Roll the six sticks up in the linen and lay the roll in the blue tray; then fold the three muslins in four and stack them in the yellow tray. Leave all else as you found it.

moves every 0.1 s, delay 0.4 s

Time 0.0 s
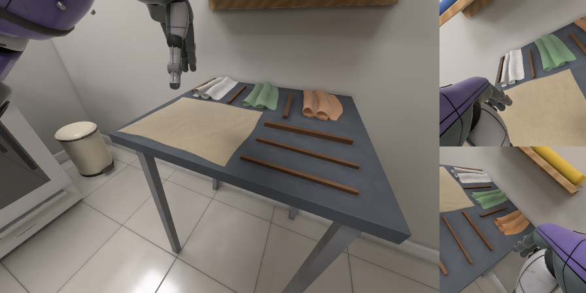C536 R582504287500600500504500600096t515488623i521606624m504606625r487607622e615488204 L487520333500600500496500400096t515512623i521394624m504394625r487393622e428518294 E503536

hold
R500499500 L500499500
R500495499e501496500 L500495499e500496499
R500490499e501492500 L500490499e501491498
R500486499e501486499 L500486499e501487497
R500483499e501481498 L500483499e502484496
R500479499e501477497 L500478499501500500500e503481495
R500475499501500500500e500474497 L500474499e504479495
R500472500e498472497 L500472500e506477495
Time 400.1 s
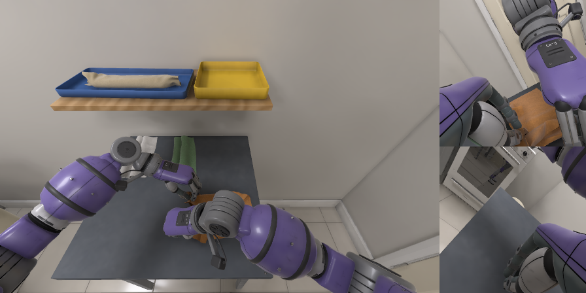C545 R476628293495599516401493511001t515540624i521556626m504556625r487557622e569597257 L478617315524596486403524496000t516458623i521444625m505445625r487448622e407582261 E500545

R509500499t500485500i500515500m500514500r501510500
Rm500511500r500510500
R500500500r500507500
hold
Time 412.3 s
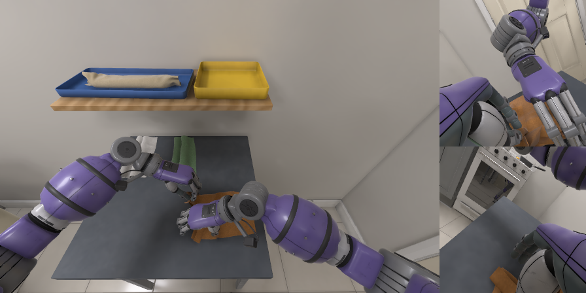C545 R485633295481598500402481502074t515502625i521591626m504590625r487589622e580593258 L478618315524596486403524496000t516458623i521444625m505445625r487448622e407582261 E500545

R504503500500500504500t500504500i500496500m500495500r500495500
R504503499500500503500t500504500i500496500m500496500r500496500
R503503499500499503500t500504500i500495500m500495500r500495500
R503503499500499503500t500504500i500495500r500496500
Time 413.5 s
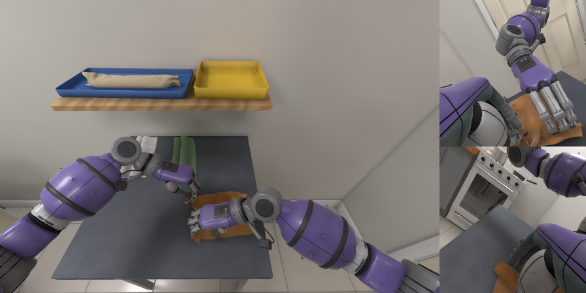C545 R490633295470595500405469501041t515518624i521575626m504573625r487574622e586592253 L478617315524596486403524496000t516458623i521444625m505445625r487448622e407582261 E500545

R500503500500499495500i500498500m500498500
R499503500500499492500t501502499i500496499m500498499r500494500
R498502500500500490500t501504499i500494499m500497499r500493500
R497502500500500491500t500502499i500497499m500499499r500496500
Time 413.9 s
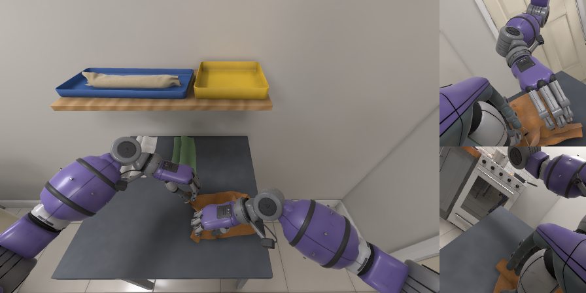C545 R491634295469595499405469499027t515525624i521567626m504567625r487568622e587591253 L478617315524596486403524496000t516458623i521444625m505445625r487448622e407582261 E500545

R497501500500500493500t500497501i500503500m500502500r500504500
R497501499500500495500t499494502i500507501m500505501r500508500
R497500500500501497500t500493502i500507501r500508500
R497501500500501498500t500491501i500506500m500504500r500506500
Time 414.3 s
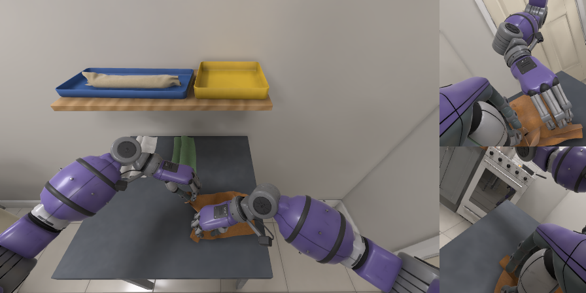C545 R492635295479598499402479498018t515530623i521562625m504564625r487562622e585591256 L478618315524596486403524496000t516458623i521444625m505445625r487448622e407582261 E500545

R497501500t500493501i500502500m500501500r500502500
R497501500500500499500t500490500i500504500m500504500r500504500
R497502500500500498500i500502500m500502500r500502500
R498502500500501498500t500489500i500505500m500505500r500505500
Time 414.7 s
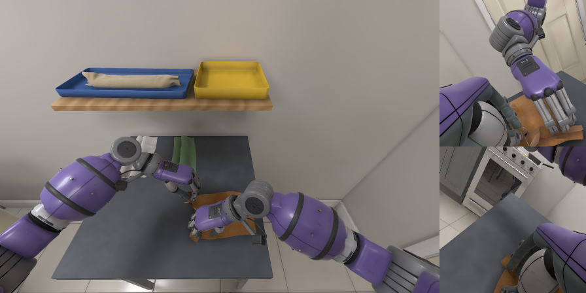C545 R491635295487599499401487498024t515528624i521567625m504568625r487568622e583591259 L478617315524596486403524496000t516458623i521444625m505445625r487448622e407582261 E500545

R498502500500501498500i500502500m500503500r500502500
R497501500t500490500i500504500m500505500r500505500
R497501500500500499500i500503500
R498502500t500493500i500504500m500503500r500504500
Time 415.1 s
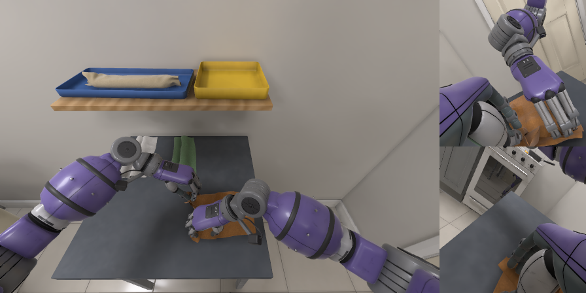C545 R489635295488599499401488499034t515522624i521571625m504571625r487572622e581591260 L478617315524596486403524496000t516458623i521444625m505445625r487448622e407582261 E500545

R499501500500501499500t500496500m500502500
Rt500498500
R500501500
Rt500505500i500498500m500499500r500495500
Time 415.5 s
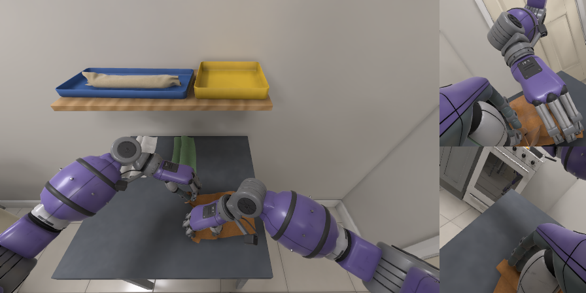C545 R488635295491600499400491500048t515513624i521576625m504576625r487577622e580591261 L478618315524596486403524496000t516458623i521444625m505445625r487448622e407582261 E500545

Rt501512500i500494500m500497500r500494500
Rt501518499i500491499m500495499
R500500500500500502500t501514499r500496500
R501499500500500505500t500507499m500496499r500496500
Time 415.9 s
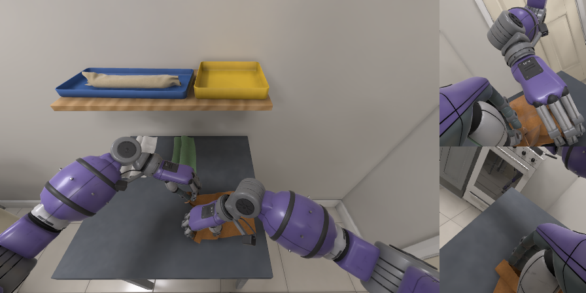C545 R488635295493600499400493501054t515510624i521579625m504579625r487579622e579591261 L478617315524596486403524496000t516458623i521444625m505445625r487448622e407582261 E500545

R502498500500500507500t500498500i500501500m500500501r500499500
R503498500500500509500t499494501i500504501r500503500
R502498500500500509500t499488501i500509501m500507501r500509500
R503499500500500507500t499494501i500504501m500502500r500504500
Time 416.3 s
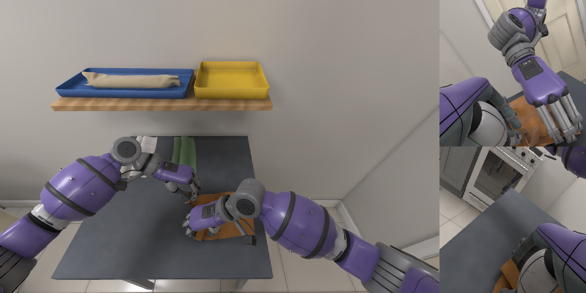C545 R488635295491600499400491501030t516526623i521570625m504574624r487572622e579591260 L478617315524596486403524496000t516458623i521444625m505445625r487448622e407582261 E500545

R503500499500499505500t500496500i500503500m500502500r500503499
R504501500500499504500t500501500i500498500m500498500r500498499
R504501500500499503500m500498500
R504501500500500502500t500502501i500497500m500497500r500498500
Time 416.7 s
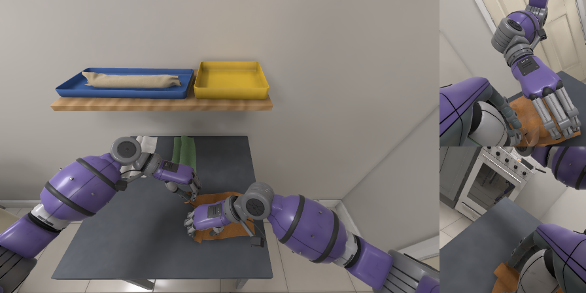C545 R488634295479598500402479501043t515518624i521576625m504577625r487577622e583592257 L478617315524596486403524496000t516458623i521444625m505445625r487448622e407582261 E500545

R503501500500500502500t500501500m500499500r500494500
R503501500500499503500t500507499i500495499m500498499r500493500
R503501500500499503500t500502500i500497500m500496500r500497500
R503501500t500503500i500497500m500498500r500497500
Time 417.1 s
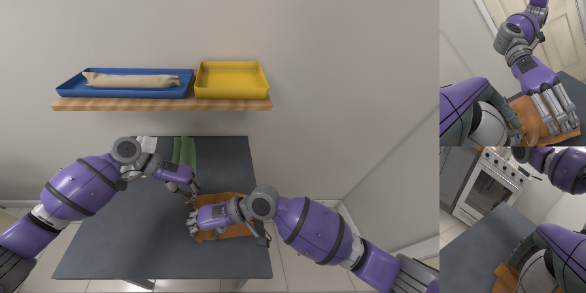C545 R490634295474597499403474499041t515520624i521575626m504576625r487576621e585591255 L478617315524596486403524496000t516458623i521444625m505445625r487448622e407582261 E500545

R502501500500499500500t500498501r500500501
R501501500500499496500t500499500m500499500r500498500
R499502499500499492500t500504499i500496499m500497499r500496500
R498503499500499488500t500499501i500499500m500498500r500499500
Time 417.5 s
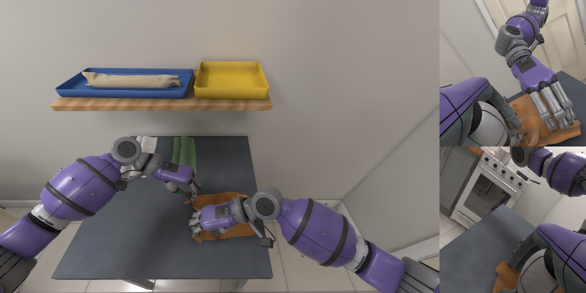C545 R491634295471596499404471499031t515525624i521571625m504572625r487570621e586591254 L478618315524596486403524496000t516458623i521444625m505445625r487448622e407582261 E500545

R497502500501499487500t500500501i500499500m500500501r500498500
R497502500501499487500t501506499i500496499m500498500r500498500
R498503500500499489500t500499500i500500501m500499500r501500500
R498502500500499492500t499494501i500502501r500504500
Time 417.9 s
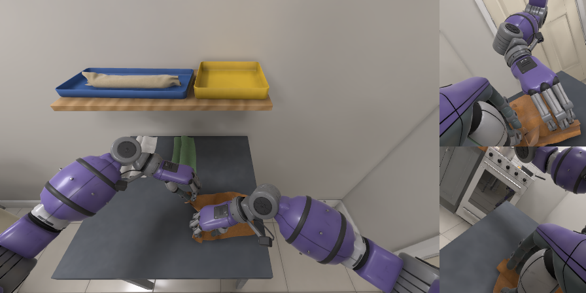C545 R491634295476597499403476497027t515527623i521569625m504571625r487568621e586591256 L478617315524596486403524496000t516458623i521444625m505445625r487448622e407582261 E500545

Rt499491501r500504500
Rt499491501i500504500m500502500r500504500
R499501500t500492501i500505500
R498501500500501499500t500493501i500506500m500502500r500502500
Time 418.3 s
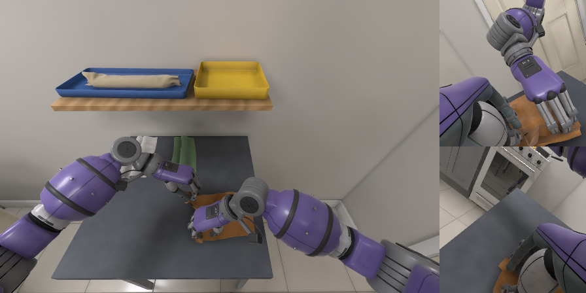C545 R491635295495600499400495496022t516531623i521566625m504569625r488566622e581590261 L478618315524596486403524496000t516458623i521444625m505445625r487448622e407582261 E500545

R498501500t500492500i500506500m500502500r500502500
R498501500t500493500i500506500m500503500r500503500
R498501500t501493500i500506500m500504500r500503500
R498501500500501500500t501494500i501506500m500505500r500504500
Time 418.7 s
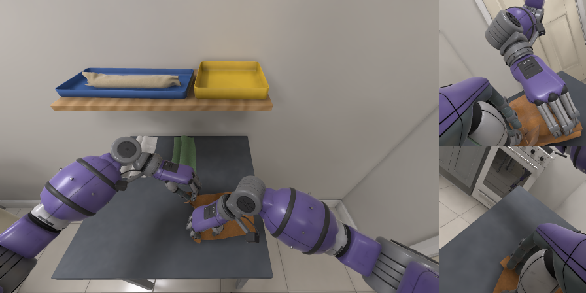C545 R491635295497600500400497495031t515523624i521569625m504570625r488571622e580590262 L478617315524596486403524496000t516458623i521444625m505445625r487448622e407582261 E500545

R498501500t501495500i501505500m500505500
R498501500t500494500i501505500m500505500r500504500
R497501500i500504500m500504500r500504500
R497501500500501500500t500495500i500505500m500505501r500506500
